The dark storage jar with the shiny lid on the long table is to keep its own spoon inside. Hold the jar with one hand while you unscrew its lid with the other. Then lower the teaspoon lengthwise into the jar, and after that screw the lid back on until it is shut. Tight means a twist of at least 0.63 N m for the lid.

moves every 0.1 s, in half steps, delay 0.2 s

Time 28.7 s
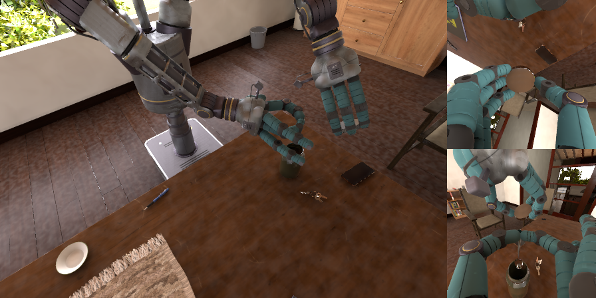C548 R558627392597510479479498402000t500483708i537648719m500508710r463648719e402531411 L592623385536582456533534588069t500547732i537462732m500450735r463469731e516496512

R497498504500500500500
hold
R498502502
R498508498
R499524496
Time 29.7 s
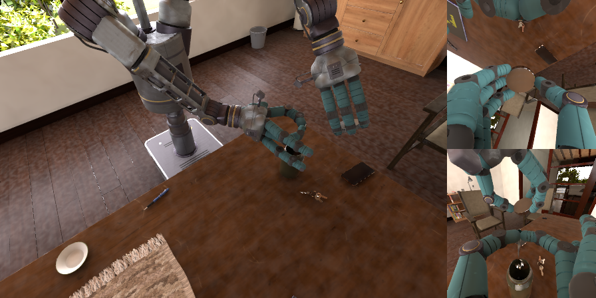C548 R560636392597509479479500402000t500483708i537648719m500508710r463648719e405540411 L592622385536582456533534588069t500547732i537462732m500450735r463469731e516496512

R491566505e508572501 Le505514495
R491556505502502500500
R495538505
R495530505
R496520503
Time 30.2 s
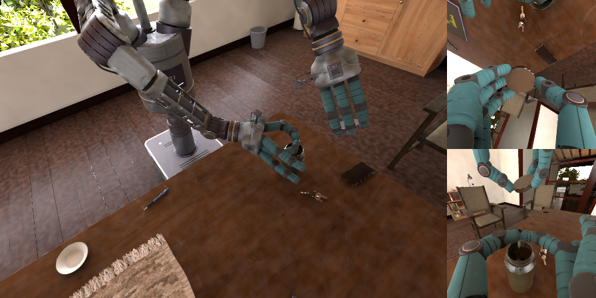C548 R558655393597508479479500402000t500483708i537648719m500508710r463648719e408557411 L592622385536582455533534588069t500547732i537462732m500450735r463469731e516496512

R496514503
R496506501
hold
R498496500
hold
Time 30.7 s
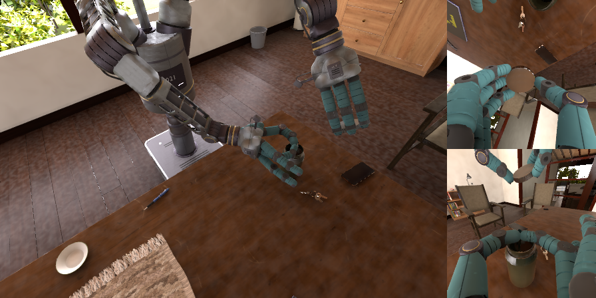C548 R558661394597509478478500402000t500483708i537648719m500508710r463648719e409562412 L592622385536582456533534588069t500547732i537462732m500450735r463469731e516496512

hold
Rt500499503i500499501m500499502r500499501 Lt500478495i500510498
Rt500479516i500492505m500521517r500491505
Rt500446528i500480511m500554530r500482510
Rt500418523i500473514m500588524r500479512
Rt500418508i500478510m500584508r500478510
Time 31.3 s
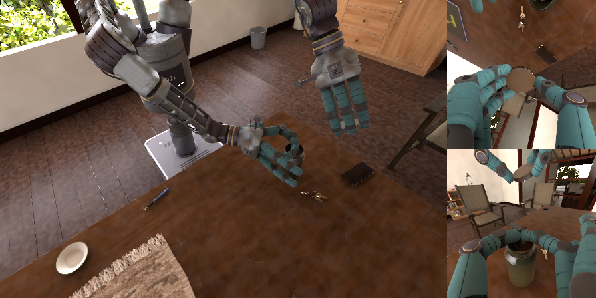C548 R558661394597509478478500402004t500480713i537647720m500511715r463646720e409561412 L592622385536582456533534588069t500547732i537462733m500450735r463469731e516496512

Rt500444497i500486506m500548497r500484507
Rm500525494
Rt500489497m500512496
hold
Rm500504499r500499500
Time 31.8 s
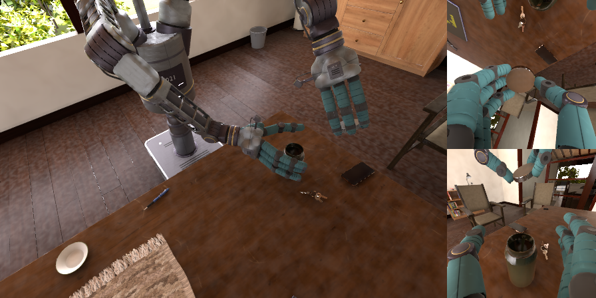C548 R558661394597509478478500402195t500385733i537618734m500608737r463618734e409561412 L592622385536582456533534588069t500547732i537462733m500450735r463469731e516496512

hold
R498498502t500505500i500495500m500495500r500495500 L496496501
R496506501t500511500i500490500m500489500r500490500 L494498503502500500500
R494516501500500502500t500511500i500489500m500488500r500489500 L489500505504500503500
R492528503501500504500t500509499i500489499m500489499r500489499 L483504504507500505500
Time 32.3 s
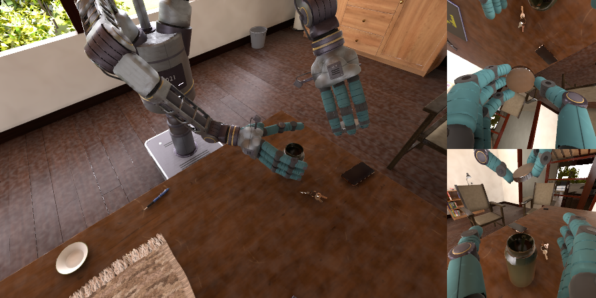C548 R558661394597509478478500402202t500382732i537616735m500616735r463615735e409561412 L592622385536582456533534588069t500547732i537462733m500450735r463469731e516496512

R491538505501500506500t500507499i500489499m500489499r500489499 L479508505509500507500
R489546507501500508500t500506500i500489500m500488500r500489500 L473512506513500510500
R489548505501500508500t500506500i500488500m500487500r500488500 L468514510515500512500
R490548503501500508500t500507499i500488500m500487500r500487500 L466514510515500512500
R490548503501500508500t500508499i500488500m500487500r500488500 L469512508515500512500
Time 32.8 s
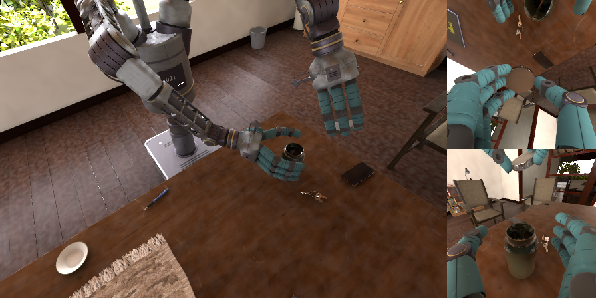C548 R556670394597513479478500402171t500397732i537597734m500596734r463597734e410565413 L588625386532587461531529591069t500547732i537462733m500450735r463469731e517499511

R489544505501500508500t500509499i500488500m500487500r500488500 L467514508514500514500
R492536503501500506500t500509500i500488500m500487500r500488500 L466516510516500514500
R494526503501500504500t500510500i500488500m500487500r500488500 L468516510516502512500
R494516503501500504500t500511500i500488500m500487500r500488500 L467516508515500512500
R496504501t500512500i500488500m500487500r500488500 L467516508515500512500
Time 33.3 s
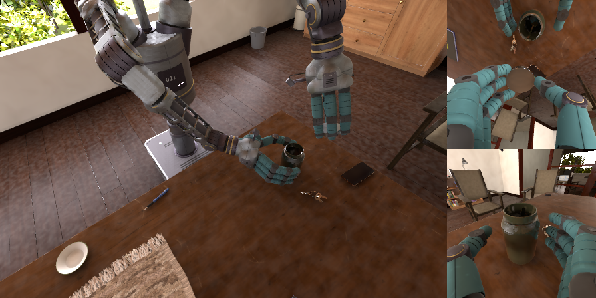C548 R555682395596519479479500402140t500408732i537578734m500576734r463578734e411571414 L580630389521594474528520594069t500547732i537462733m500450735r463469731e518506507

Rt500512500i500488500m500488500r500488500 L466516510515500512500
Rt500512500i500488500m500488500r500488500 L468516510516500512500
Rt500512500i500488500m500488500r500488500 L468516510516500512500
Rt500511500i500488500m500490500r500488500 L467516508515500512500e493572459
Rt500512500i500490500m500501500r500495500 L471516506513500510500e495574465
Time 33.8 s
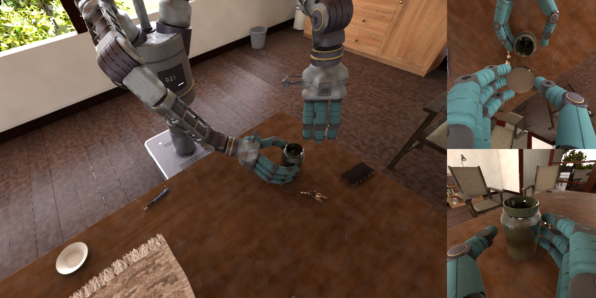C548 R554685395596521479479500402105t500423732i537560734m500557734r463560734e411572414 L572635391510599487527510596069t500547732i537462733m500450735r463469731e517515500

Rt500512500i500495500r500495500 L477514509513500510500
Rt500512500i500501500r500501500 L479510507509500507500
Rt500512500i500501500r500501500 L485504506505500505500
Rt500506499i500495499m500495499r500496499 L489500505504500503500
Rt500513498i500487498m500490499r500488498
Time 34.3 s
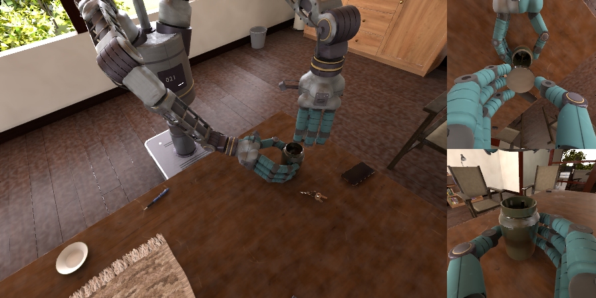C548 R554685395596521479479500402087t500439732i537550735m500555734r463551735e411572414 L565640393501600498526502596069t500547732i537462733m500450735r463469731e516528494

Rt500522495i500482497m500486498r500482497
Rt500524495i500483497
Rt500526494i500482496m500487498r500483497
hold
hold
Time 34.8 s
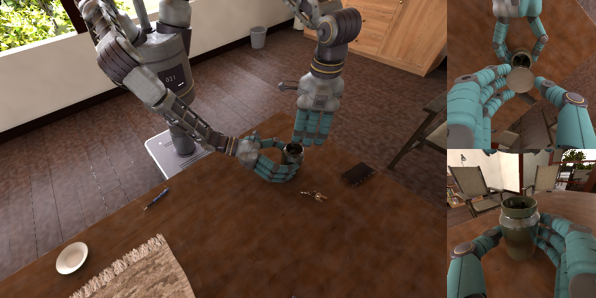C548 R554685395596521479479500402081t500441732i537549735m500551734r463550734e411572414 L564640393499600500526500596069t500547732i537462733m500450735r463469731e515530492

L493508507496500499500
L486524512492500501500
L481542520487500504500
L477550521483500506500
L479554521481500506500
L479550517483500504500
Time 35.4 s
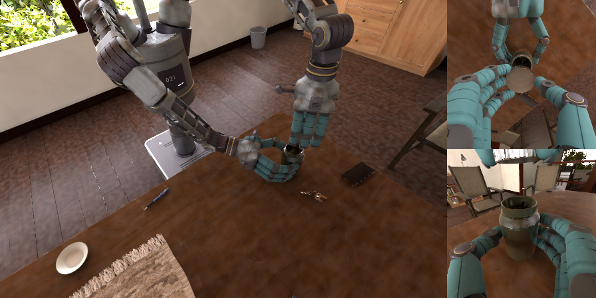C548 R554685395596521480479500402081t500441732i537549734m500550734r463549734e411572414 L563644394499600497526504596069t500547732i537462733m500450735r463469731e519526497

L486534512489500505500
L491520505
R496496499 L498512502
L496512499
L496506497
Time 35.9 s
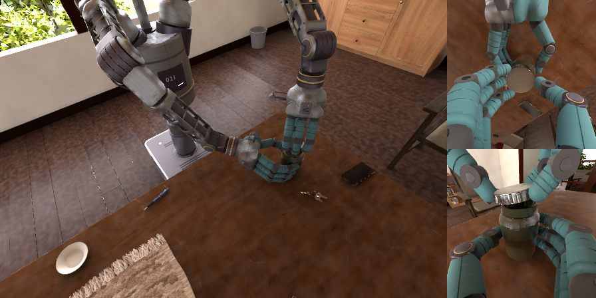C548 R554685395596521479479500402081t500441732i537549734m500550734r463549734e411572414 L558657398496599485526516595069t500547732i537462733m500450735r463469731e525523506

R498496502 L497500494
L495496491502500498500
L493498491508500497500
L493500491513500496500
L493504493517500494500
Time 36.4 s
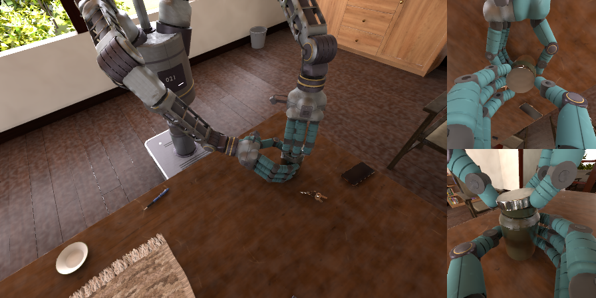C548 R554685395596521479479500402081t500441732i537549734m500550734r463549734e411572414 L558659397495599485526516595069t500547732i537462733m500450735r463469731e525526505

L493504495517500494500
L494506497515502496500
L496506501508502497500
L495506505
hold
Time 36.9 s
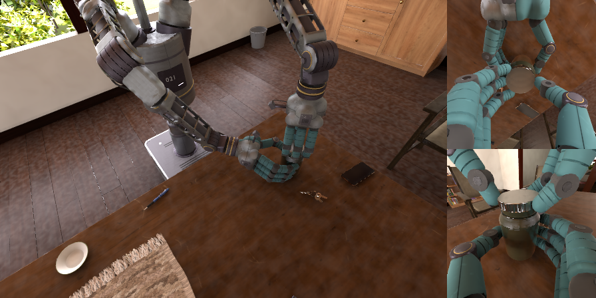C548 R554685395596521479479500402081t500441732i537549734m500550734r463549734e411572414 L558660396498600497526503597069t500547732i537462733m500450734r463469731e518533494

L497502504500500500500
hold
hold
L500502502
L502502500
L502504500
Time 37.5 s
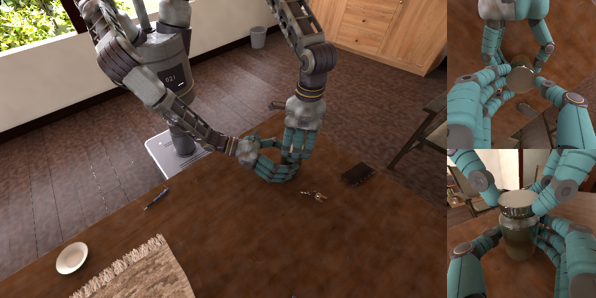C548 R554685395596521479479500402081t500441732i537549734m500550734r463549734e411572414 L558661396500600499526501596069t500547732i537462733m500450734r463469731e517533493

L502506500
hold
R498496502 L497502504
L494500503
hold
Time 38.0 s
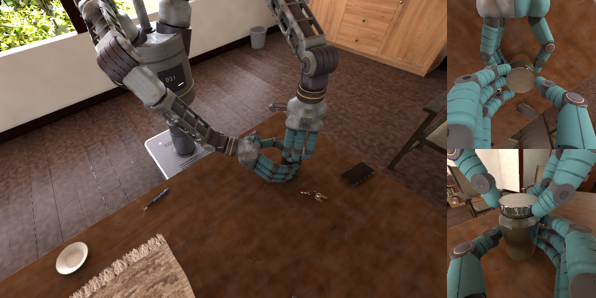C548 R554685395596521479479500402081t500441731i537549734m500550734r463549734e411571414 L559662395499600500526500596069t500547732i537462733m500450734r463469731e517536492

hold
hold
hold
L497500504498504500500
L498500502498526500500
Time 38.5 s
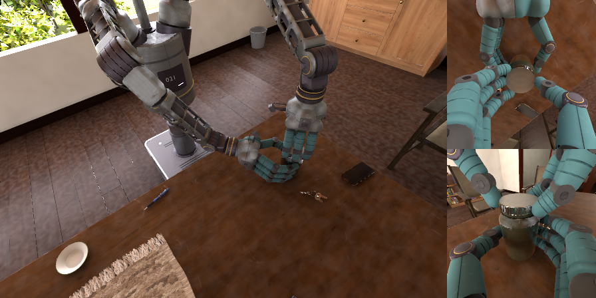C548 R554685395596521479479499402081t500441731i537549734m500550734r463549734e411572414 L559662395500600500526500596069t500547732i537462733m500450734r463469731e516536492

L498500502498554502500
L498500500498580502500e514544502
L498500498498596502500e521558511
L496500497498604500500
L496500497498604502500
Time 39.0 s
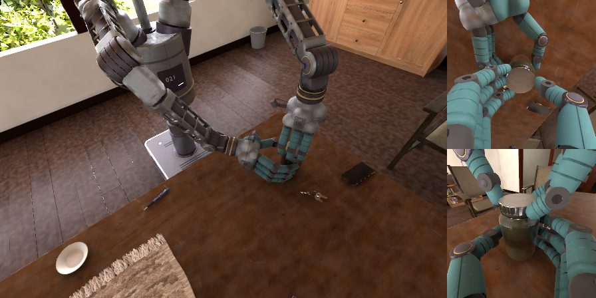C548 R554685395596521479479499402081t500441731i537549734m500550734r463549734e411571414 L559662395500600500557500582069t500547732i537462733m500450734r463469731e518538493

L494500499498604502500
L494500499498602502500
L494500501498604502500
L494498501498604502500
L494500501498604502500
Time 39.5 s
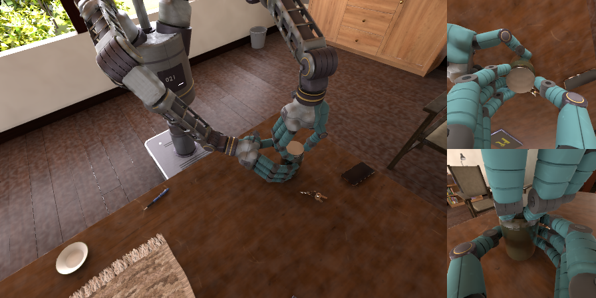C548 R554685395595521479479500402081t500441731i537549734m500550734r463549734e411571414 L558662394500600501600500504069t500547732i537462733m500450734r463469731e520544495

L494500501498602502500
L494498503498602502500
L493500505500602502500
L493498505500604502500
L493498505500604502500
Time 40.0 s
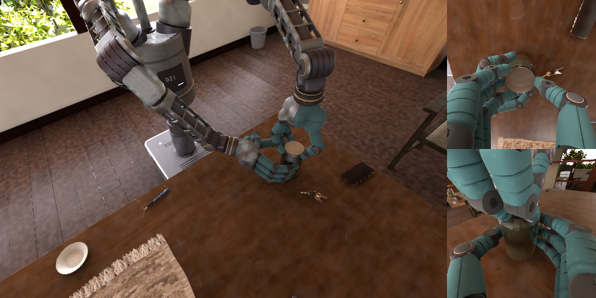C548 R554685395595521479479500402081t500441731i537549734m500550734r463549734e411571414 L557662394501600500563500422069t500547732i537462733m500450734r463469731e523545497

L493500505500604502500
L495498507500602500500
L495498507500602500500
L497500508500602502500
L497498506500602502500
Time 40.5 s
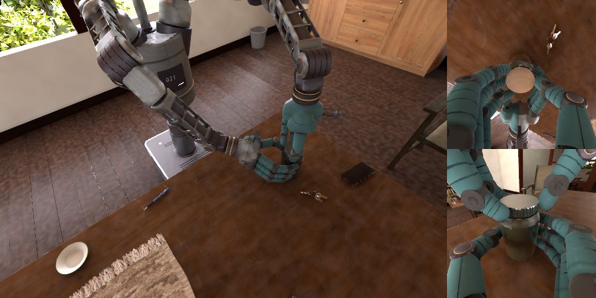C548 R554685395596521479479500402081t500441731i537549734m500550734r463549734e411571414 L556663395501600500475500403069t500547732i537462733m500450734r463469731e525547499

L499500506500600500500e502534500
L499498506500592500500
L499498506500580500500
L499498504500566500500
L497498504500552500500
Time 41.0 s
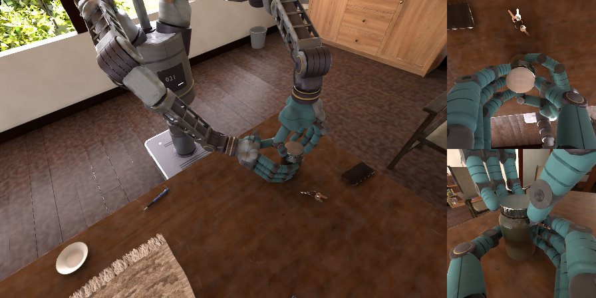C548 R554685395596521479479500402081t500441731i537549734m500550734r463549734e411572414 L556663396501600500408501460069t500547732i537462733m500450734r463469731e528550502

Ri500484497 L497498504500538500500i500511496
R498496502500500500500 L498498502500530500500
L498498502500528500500
L497498504500530500500
L497498504500532500500
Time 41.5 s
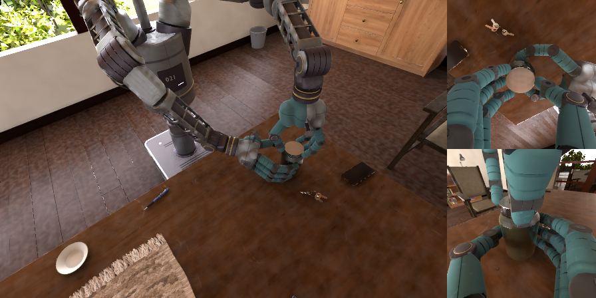C548 R554685395595521478478500403081t500441732i537548734m500550734r463549734e411572414 L556663396501600500400501504069t500547732i537462733m500450734r463469731e529551503

L499498504500530500500
L499498504500524500500
L496496501500518500500
L496496501500514502500
L496496499500514502500t500479495i500513497m500522495
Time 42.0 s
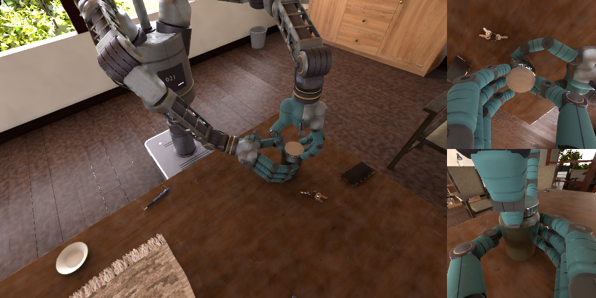C548 R554685395595521477476500403081t500441732i537548734m500550734r463549734e412571415 L557663397501600500403501524068t500547732i537461733m500451734r463469731e529552504

R498496502500500500500 L498496502500498500500
hold
hold
L498496502500504500500
hold
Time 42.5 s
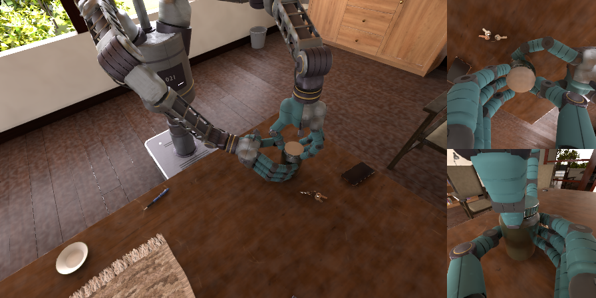C548 R554685395594522475474500403081t500441731i537548734m500550734r463549734e412571415 L557663397501600500403501526068t500547732i537461733m500451734r463469731e529552504

R498496500t500520497i500488498m500491499r500488498 Lt500484496i500510497m500517496
Rt500507499i500496499m500497499r500496499 Lt500495499i500503499m500506499
Rt500499500i500501500m500501500r500501500 Lt500501500i500499500m500499500r500499500
Rt500499500 Lt500501500i500499500m500499500r500498500
Rt500499500i500502500m500502500r500502500 Lt500502500i500499500m500499500r500497500
Rt500498500i500502500m500503500r500502500 Lt500502500i500498500m500498500r500497500
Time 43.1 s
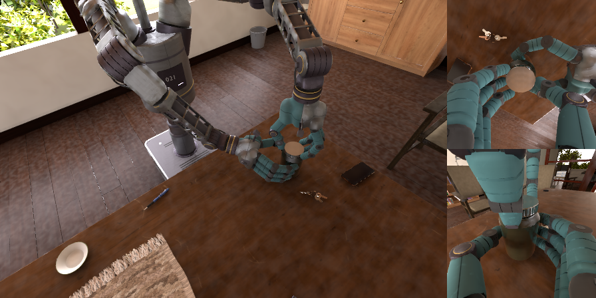C548 R554685395595522476475500403083t500439732i537549734m500551734r463550734e412571415 L557663397501600500404501527070t500548732i537460733m500450734r463469731e529552504

Rt500495500i500508500m500508500r500508500 Lt500506500i500494500m500495500r500492501
Rt500489500i500515500m500512500r500514500 Lt500511500i500485501m500488500r500480502
Rt500492500i500513500m500510501r500512500 Lt500513499i500481501m500486500r500476502
Rt500497500i500508500 Lt500509500i500487502m500492501r500481502
Rt500502500 Li500494501m500498500
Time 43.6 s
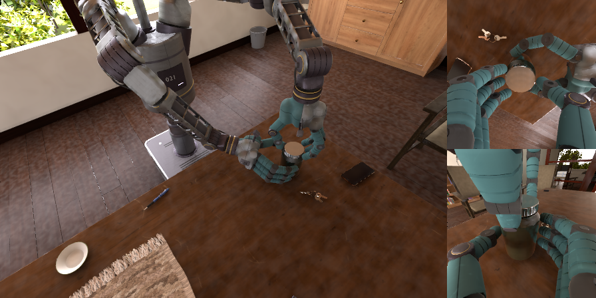C548 R554685395595522476476500403096t500434732i537557735m500558734r463557734e412571415 L557663397501600500404501528082t500554732i537452733m500444734r463460732e529552504

Rm500501500 Lm500503500r500496501
Lt500501500m500504500
R492494503 L498488502
R483492504 L498476502r500499500
R471490506 L498460502498500498500m500501500
R460488509 L496448499496500497500
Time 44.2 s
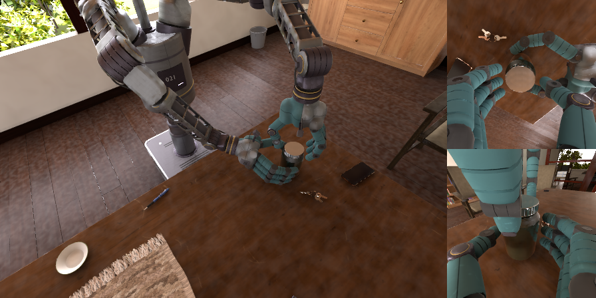C548 R554685395595522476476500403104t500432732i537564735m500564735r463564734e412571414 L557663397501600500404501528096t500563732i537439735m500438735r463441735e529552504

R450486513 L500442500491500495500
R446482513500500500500 L500446498483500490500
R444480515501498504500 L502452498476500485500
R444474513503498508500 L502458498472500482500
R442470512504498517500 L502460498470500482500
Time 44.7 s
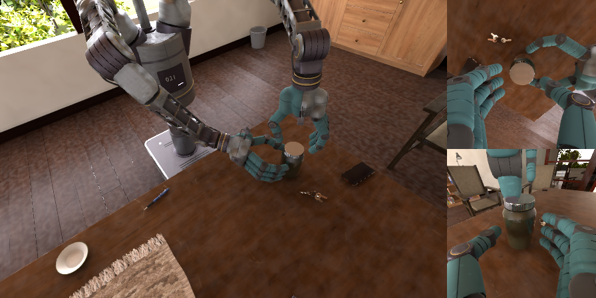C548 R544683397594522476475500403104t500432732i537564735m500564735r463564734e406566411 L557653396504600495404506528096t500563732i537439735m500439735r463440735e533542511

R444466515505500523500 L503460496468500482500
R448464513505500525500 L501462496470500484500
R456466512505498523500 L502466498472500484500
R467474508506498517500 L500474498479500489500
R479484505504498513500 L498484500487502494500
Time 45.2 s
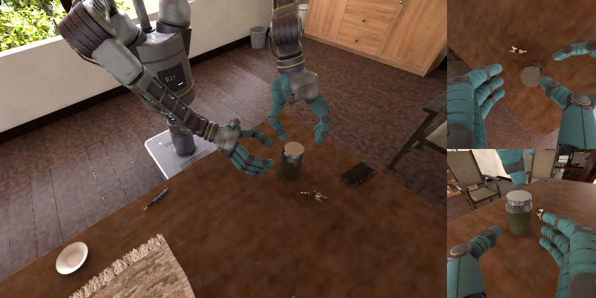C548 R528676400590537476475499403104t500432732i537565735m500564735r463564734e401544409 L559642394524592468408531522096t500563732i537439735m500439735r463440735e540527528

R489492505 L498492500
L500496502498500500500
hold
hold
hold
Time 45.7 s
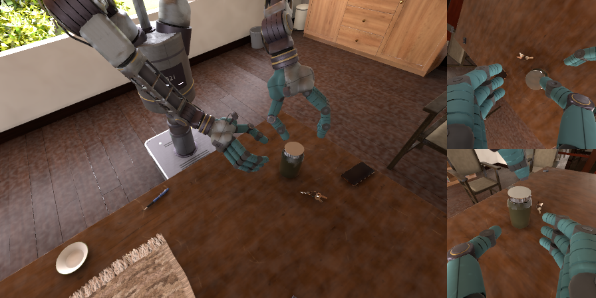C548 R523674402586546478476499403104t500432732i537565735m500564735r463564734e400533410 L559638393529586458410539519096t500563732i537439735m500439735r463440735e541523534

hold
hold
L498496500
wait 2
L498496502
hold
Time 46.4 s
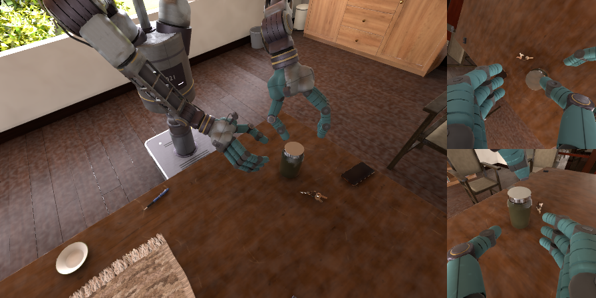C548 R523673401586546478476499403104t500432732i537565735m500564735r463564734e400533410 L559638393529586458410539519096t500563732i537439735m500439735r463440735e541523534

hold
hold
hold
hold
hold
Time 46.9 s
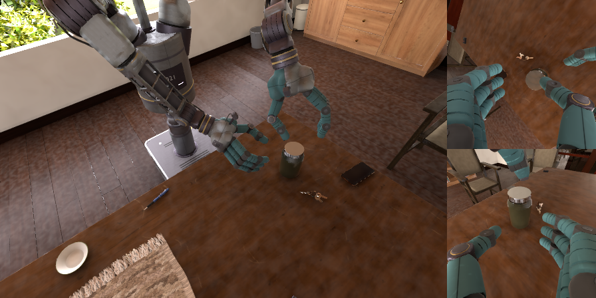C548 R523673401586546478476499403104t500432732i537565735m500564735r463564734e400533410 L559638393529586458410539519096t500563732i537439735m500439735r463440735e541523534

hold
hold
hold
hold
hold
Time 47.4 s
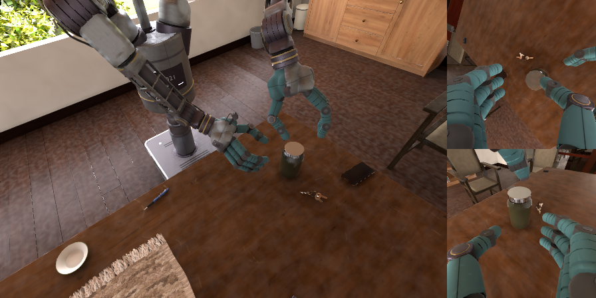C548 R523673401586546478476499403104t500432732i537565735m500564735r463564734e400533410 L559638393529586458410539519096t500563732i537439735m500439735r463440735e541523534

done
